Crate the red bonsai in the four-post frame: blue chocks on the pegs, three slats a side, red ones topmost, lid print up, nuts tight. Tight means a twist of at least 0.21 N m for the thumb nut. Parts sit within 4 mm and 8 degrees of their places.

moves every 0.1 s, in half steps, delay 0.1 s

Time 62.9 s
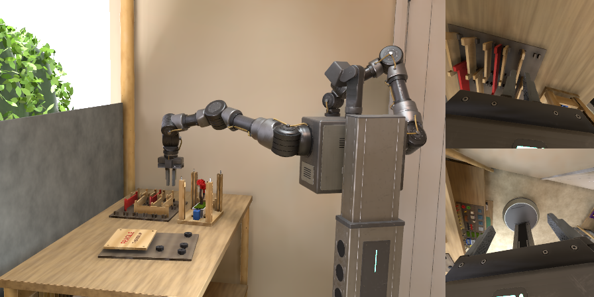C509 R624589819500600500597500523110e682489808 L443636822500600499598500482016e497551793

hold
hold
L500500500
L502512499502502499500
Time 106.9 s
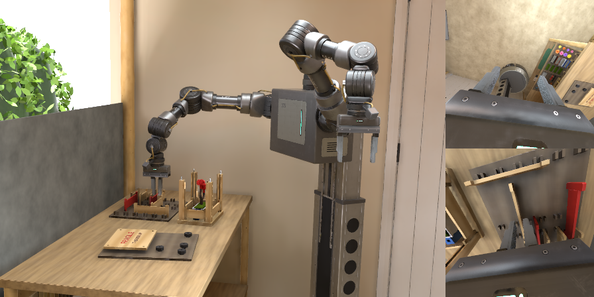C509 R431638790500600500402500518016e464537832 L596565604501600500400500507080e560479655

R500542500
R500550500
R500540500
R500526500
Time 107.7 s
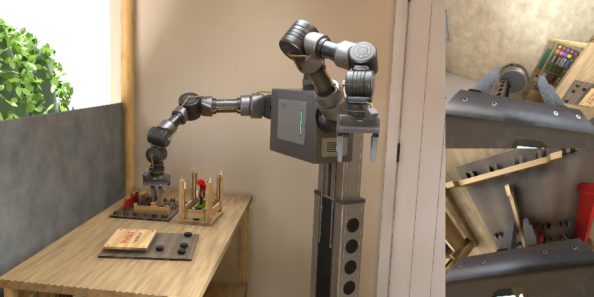C509 R431648790500600500402500518016e464544830 L596565604501600500400500507080e560479655

hold
hold
hold
R502500499
hold
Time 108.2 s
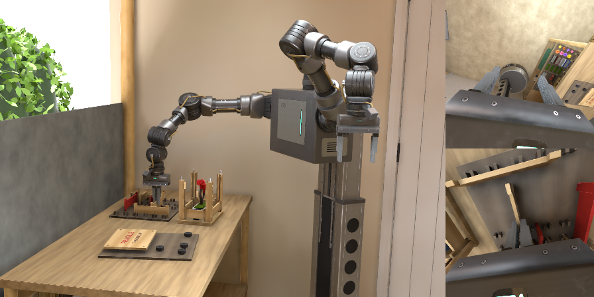C509 R431648790500600500402500518005e464544830 L596565604501600500400501507080e560479655

hold
hold
R500472500
R500442500
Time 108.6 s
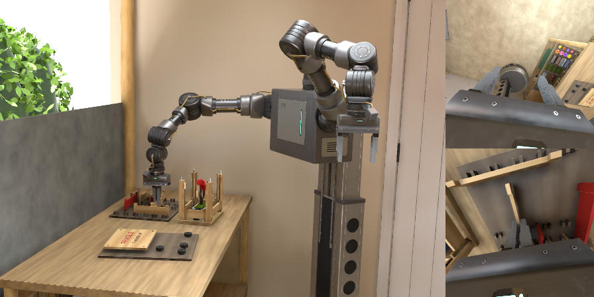C509 R432648790500600500402500518005e464544830 L596565604501600500400501507080e560479655

R502420499
R511416496
R533416485502502499500
R556418472502504499500e507442508
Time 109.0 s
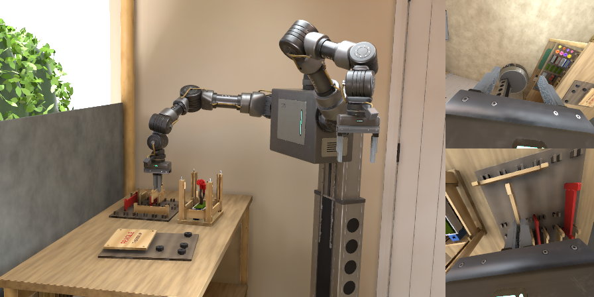C509 R434630789500600500402500519005e465533835 L596565604501600500400501507080e560479655

R573422466e509442507
R580422463500504500500e510446503
R582422463e510450498
R580424463499504498500e511450494
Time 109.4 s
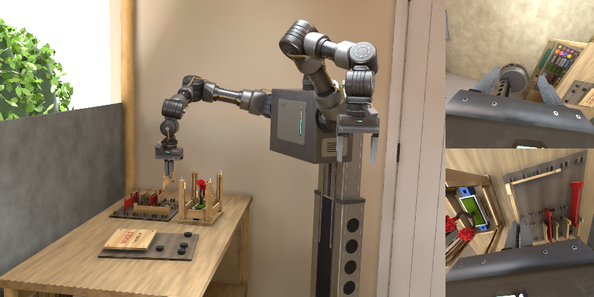C509 R449614782499600500402499521005e467522836 L596565604501600500400501507080e560479655

R579426461e514440482
R574434463501504497500e518434474
R560464471e512458474
R542496480e502488482
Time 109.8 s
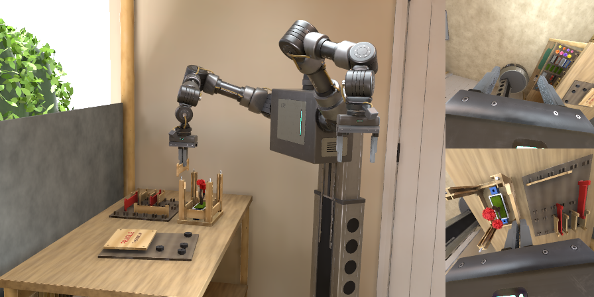C509 R464602775499600500403499523005e470510832 L596565604501600500400501507080e560480655

R520510490
hold
hold
hold
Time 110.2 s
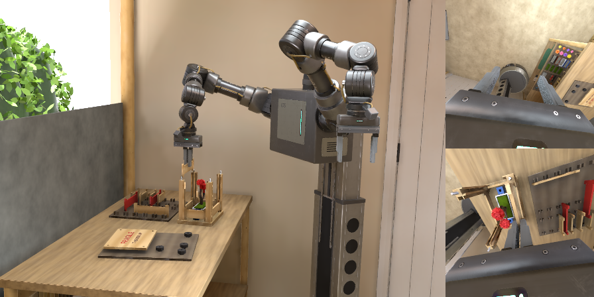C509 R466603774500600500403500523005e469511830 L596565604501600500400501507080e560479655

hold
hold
R500512500
R501526502498502501500
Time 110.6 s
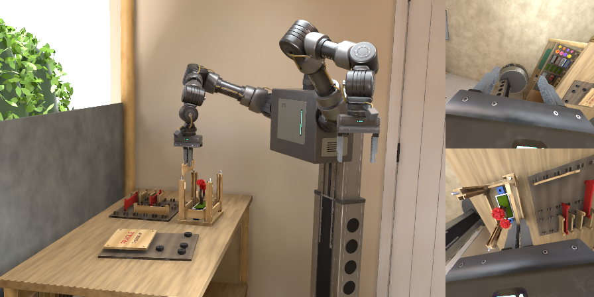C509 R466603774500600500403500523005e469511830 L596565604501600500400500507080e560479655

R501536502
R500542500
R500560500
R500576500
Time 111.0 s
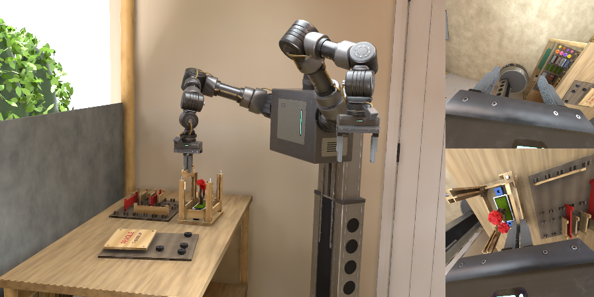C509 R466611774500600500403500524005e468516830 L596565604501600500400501507080e560479655

R500586500e487554488
R500584500
R500570500
R501552502
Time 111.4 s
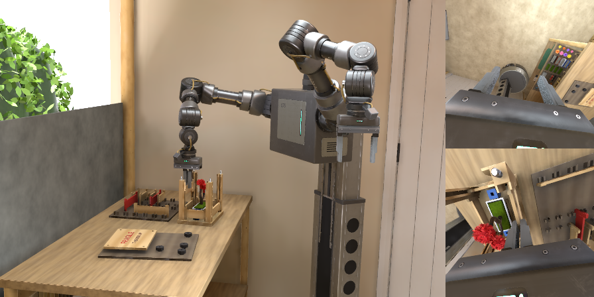C509 R466629774500600500403500524005e465529827 L596565604501600500400501507080e560479655

R500526500
R502510499
hold
hold
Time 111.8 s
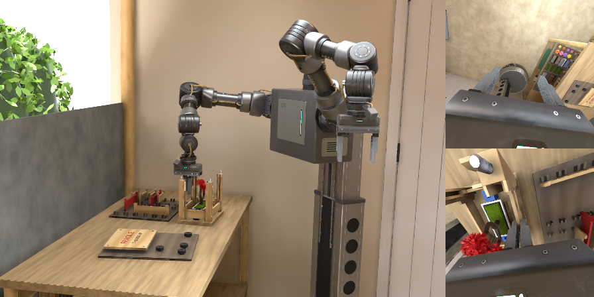C509 R466633774499600500403500524005e464532826 L596565604501600500400500507080e560479655

hold
R500500500500500500511
hold
hold
hold
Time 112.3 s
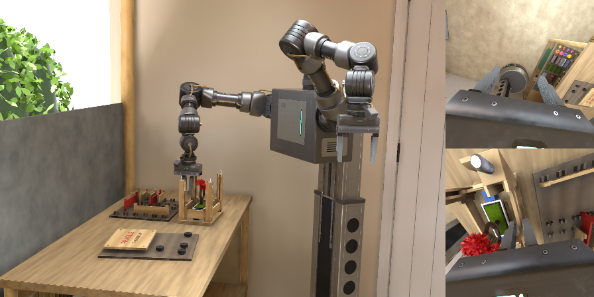C509 R466633774499600500403500524016e464532826 L596565604501600500400501507080e560479655

R501482502
R501450502
R498418501500498500500e509440514
R497398499500496500500e515426511
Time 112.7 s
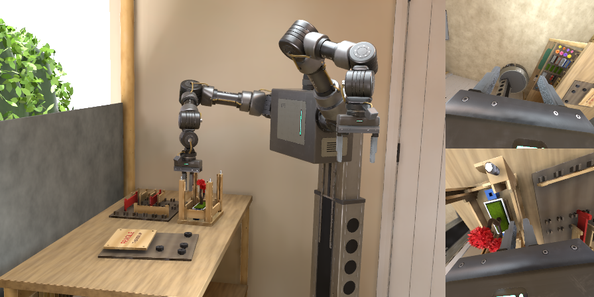C509 R466627774499600500403500524016e465529827 L596565604501600500400501507080e560479655

R490416497500486500500e514438510
R479458495499474498500
R470498494501464497500
R466516496502460499500
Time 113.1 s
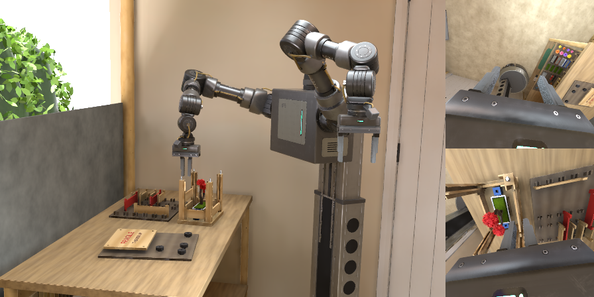C509 R463613773500600499400500508016e467518829 L596565604500600500400500507080e560479655

R466520496500458500500
R466518496500458500500
R468516495500460500500
R468516495501460502500
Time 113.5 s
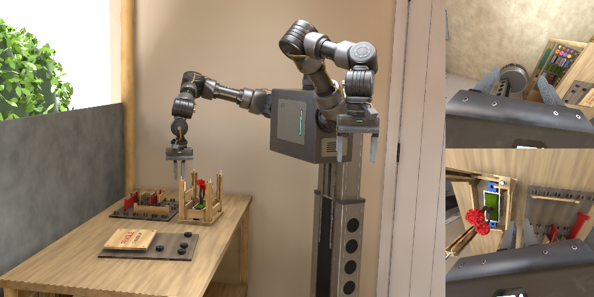C509 R456617772501600500402501482016e467520827 L596565604501600500400501507080e560479655

R468518495499460503500
R467518493498460501500e499504481
R468518495500460500500e500502478
R468516495500460500500e499508479
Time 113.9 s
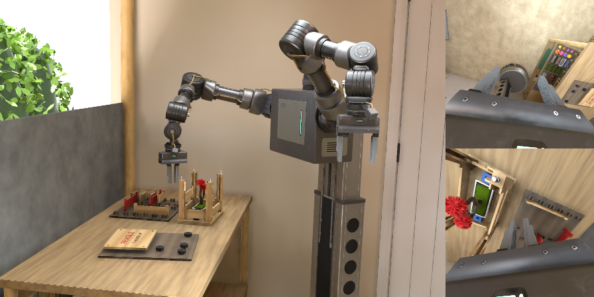C509 R449621771501600500412500452016e466521822 L596565604501600500400501507080e560479655

R468518495500460500500e496522489
R466518496500460500500e496524489
R468518495501460502500
R467518493501460502500e498518484
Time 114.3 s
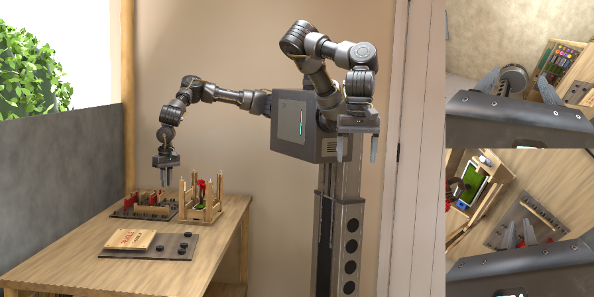C509 R442625770501600500429500429016e466525819 L596565604501600500400501507080e560480655

R468518495500460500500e497524486
R468518495500460500500e498522484
R468518495500458500500e498526484
R466518494499458503500e499524481
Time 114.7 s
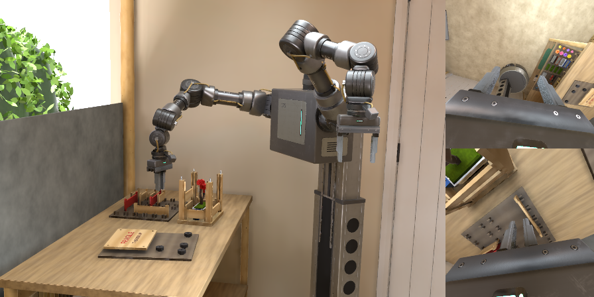C509 R436628769501600500452500412016e465530815 L596565604501600500400500507080e560479655

R466520496498460501500e500522478
R468522495500460500500e501526474
R475530497501468502500e502534476
R486542497501480502500
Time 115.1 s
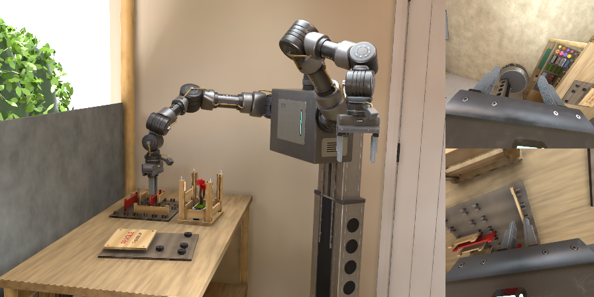C509 R430633768501600500477500403016e465536810 L596565604501600500400500507080e560479655

R493540498
R498524501500498500500
hold
hold
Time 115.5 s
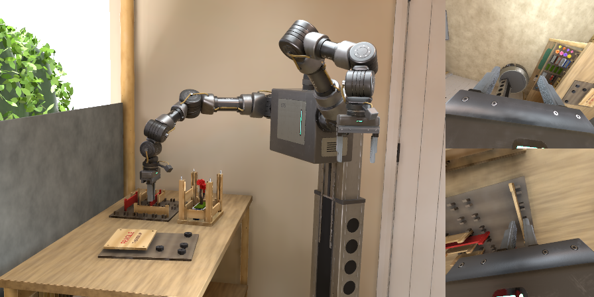C509 R429639768500600500481500402016e465540808 L596565604501600500400501507080e560479655

hold
hold
R500520500
R498538501
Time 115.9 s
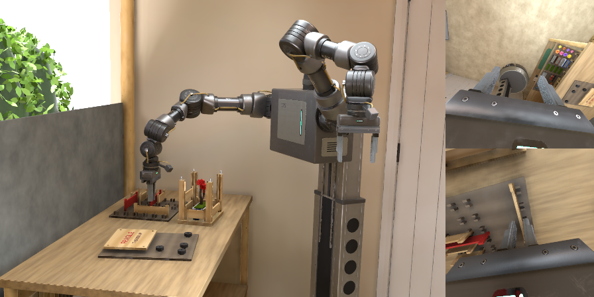C509 R429639767500600500481500402016e465540808 L596565604501600500400500507080e560479655

R500548500
R499540498e502542495
R500526500
hold
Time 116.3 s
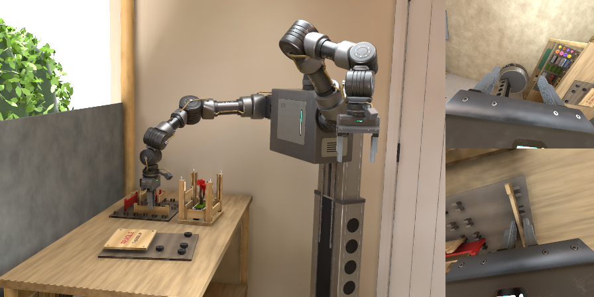C509 R429648767501600500480500402016e466548807 L596565604501600500400501507080e560480655

hold
R500500500498500501484
hold
hold
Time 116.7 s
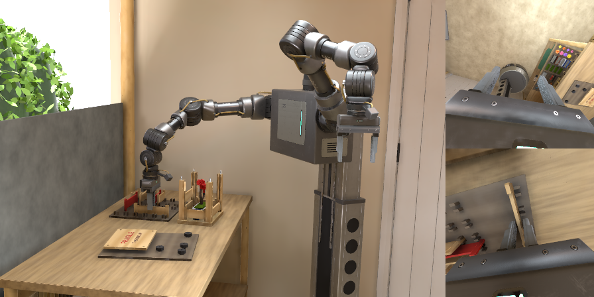C509 R429648767500600499480499402006e466548807 L596565604501600500400500507080e560480655

hold
hold
hold
R500472500
R502444499
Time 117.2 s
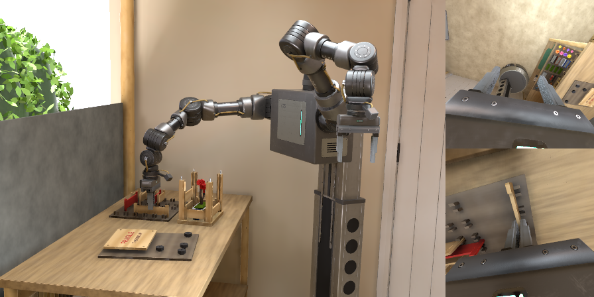C509 R429648767500600499481500402005e466547808 L596565604501600500400501507080e560480655

R502422499500498500500
R507422502502496499500
R524422502502484499500
R542428499500472500500
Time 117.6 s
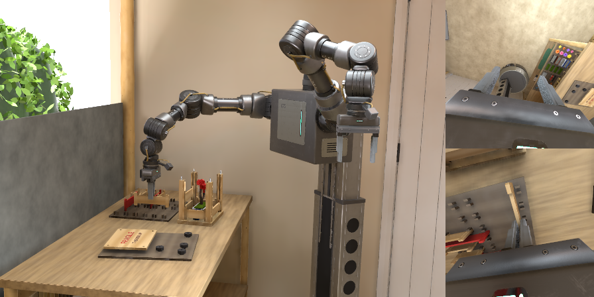C509 R429633767500600500483500401005e465536812 L596565604501600500400501507080e560480655

R554432501500464500500
R558436501499462498500
R560438501501462497500
R561438498501462497500
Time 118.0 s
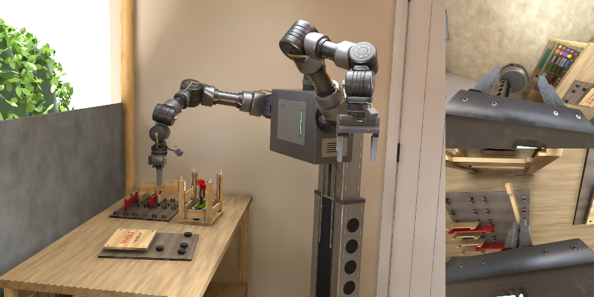C509 R440619767500600499508500400005e466524819 L596565604501600500400501507080e560480655

R559440499500462500500
R559440499500460500500e513444518
R560444501500460500500
R560450501501462497500
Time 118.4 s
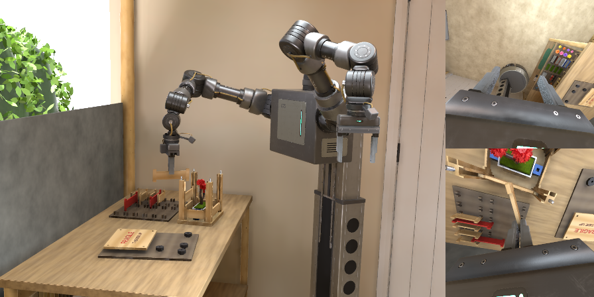C509 R452607767499600500535500406005e468514823 L596565604501600500400501507080e560479655

R559458499501462497500
R558466500501462497500
R558474500500462500500
R559482499500462500500
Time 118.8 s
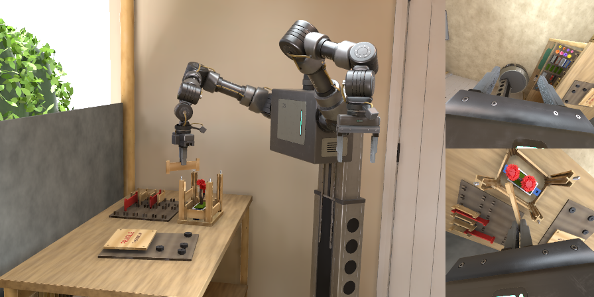C509 R464599767500600500558500419005e471507825 L596565604501600500400501507080e560480655

R559490499500462500500
R558496500499462498500
R558500500499460498500
R560502501499460498500e507486489
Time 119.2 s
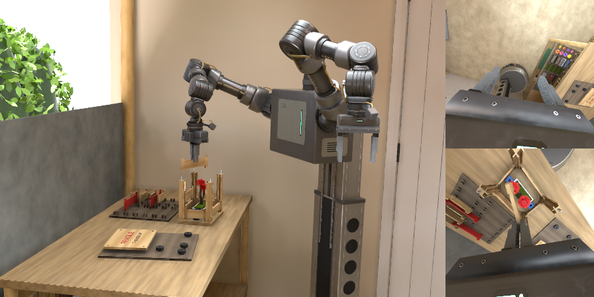C509 R476597767500600500578500437005e472505824 L596565604501600500400501507080e560480655

R559502499500462500500
R559502499500462500500
R559504499500462500500
R553508499502466499500
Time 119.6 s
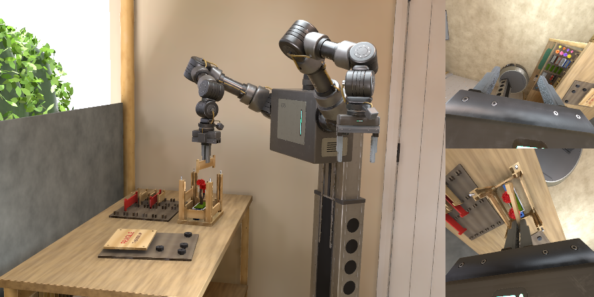C509 R488597767500600500592500461005e473503820 L596565604501600500400501507080e560479655

R539522500502474499500
R523532500499486498500
R511526500499494498500
hold
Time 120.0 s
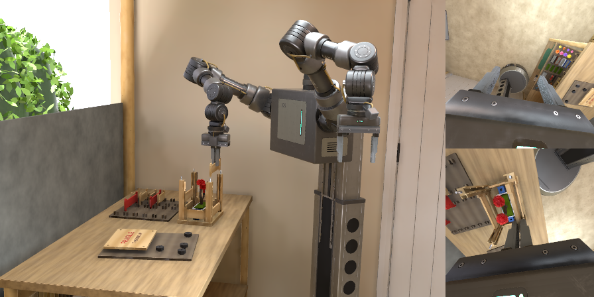C509 R495602767500600500597500476005e472506816 L596565604501600500400500507080e560479655

hold
hold
R499512503
R499526503
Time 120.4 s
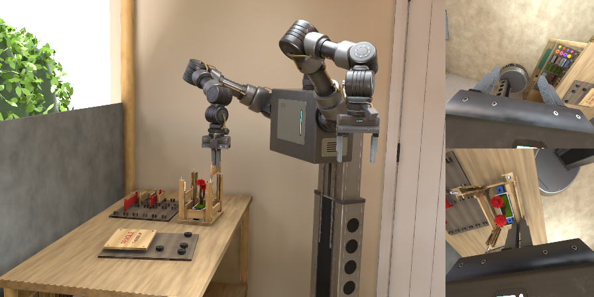C509 R495603767500600500597500476005e471507816 L596565604501600500400500507080e560479655

R497536503
R498542501498500501500
R500558500
R500576500e484560480
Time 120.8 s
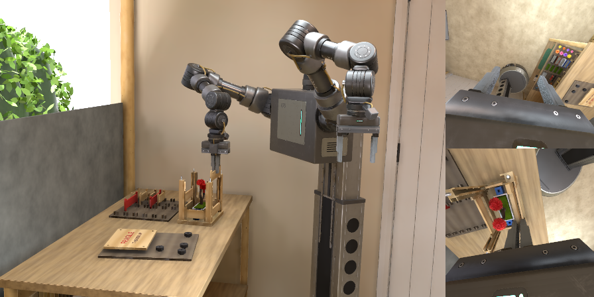C509 R495610767500600500597500476005e469514814 L596565604501600500400501507080e560479655

R500586500e484566480
R500584500e488568481
R500570500
R501552502
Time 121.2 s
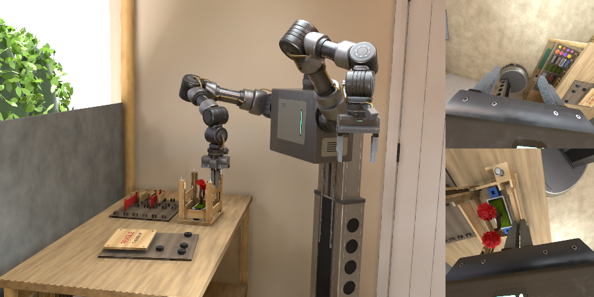C509 R495627767500600500597500476005e466528810 L596565604501600500400501507080e560480655

R501528502
hold
hold
hold
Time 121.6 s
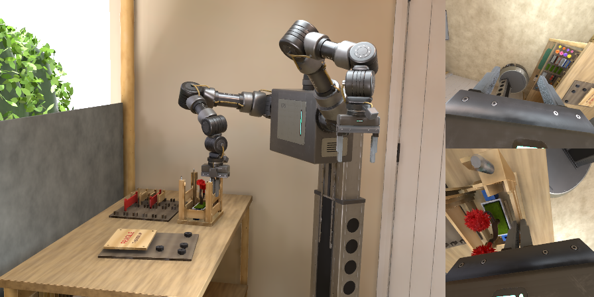C509 R495632767500600500597500476005e466531810 L596565604501600500400500507080e560479655

R500500500500500500511
hold
hold
hold
R502484499
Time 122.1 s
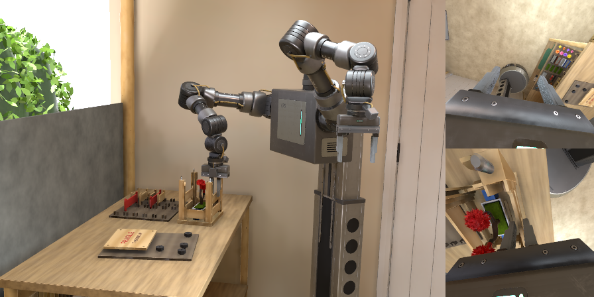C509 R495633767500600500597500476016e466531810 L596565604501600500400501507080e560480655

R500454500
R498424501
R497406503
R482408515e514422544
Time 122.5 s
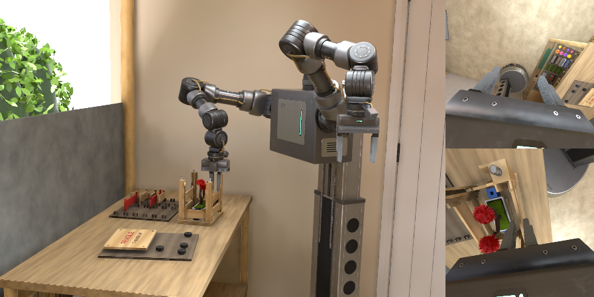C509 R495622767500600499597500476016e467520813 L596565604501600500400501507080e560480655

R453428533e512438570
R429454550
R414470560
R410478562500498500500
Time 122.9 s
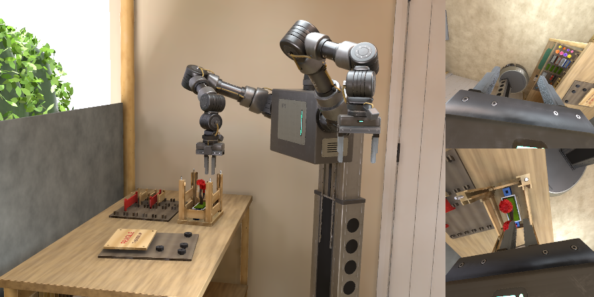C509 R485609774500600499597500476016e469512830 L596565604500600500400500507080e560480655

R410480562
R414484560500498500500
R412488561e512496555
R410496562503498501500e510500548
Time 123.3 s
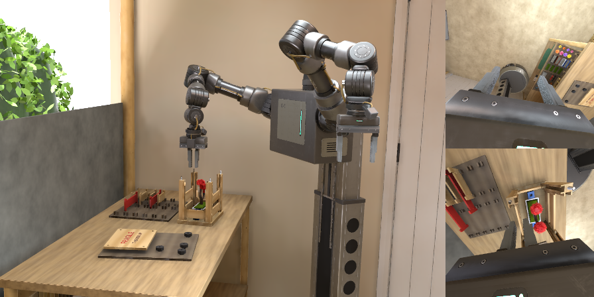C509 R467605787501600499597499478016e471512845 L596565604500600500400500507080e560479655

R410506562e506510538
R412520561501498502500e501522532
R414530560e500520522
R418538559500498500500e497524514
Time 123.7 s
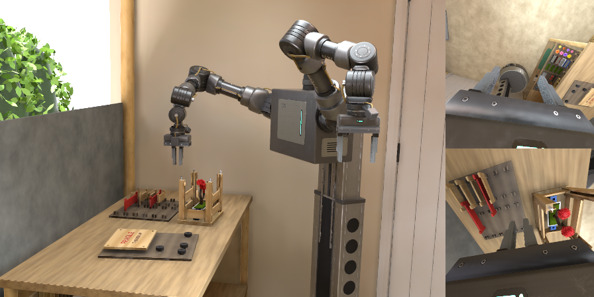C509 R451606798500600500598500479016e472514850 L596565604501600500400500507080e560480655

R421546556e491542510
R422552553501498502500e488556507
R424558552e487556499
R423558551501498502500e486558490
